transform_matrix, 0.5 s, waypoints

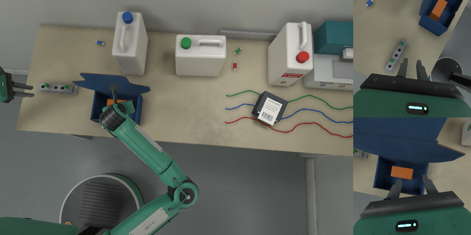R 660 -242 994, 44 17 -88, 37 -93 1, 58. L 661 159 1017, 18 -44 -88, -92 -39 1, 24. Base. Camera 454 -518 1883, 20 4 -98, 13 -99 -2
right matrix: 0.820 0.367 0.440 0.660 0.327 -0.930 0.166 -0.242 0.470 0.008 -0.883 0.994; gripper: 0.058
left matrix: 0.353 -0.919 0.175 0.661 -0.806 -0.394 -0.441 0.159 0.475 0.015 -0.880 1.017; gripper: 0.024
base: 0.000 0.000 0.000

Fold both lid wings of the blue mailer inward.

right matrix: 0.515 0.822 0.245 0.667 0.744 -0.570 0.348 -0.348 0.425 0.003 -0.905 1.042; gripper: 0.024
left matrix: 0.072 -0.997 0.019 0.730 -0.892 -0.073 -0.446 0.027 0.446 0.015 -0.895 1.032
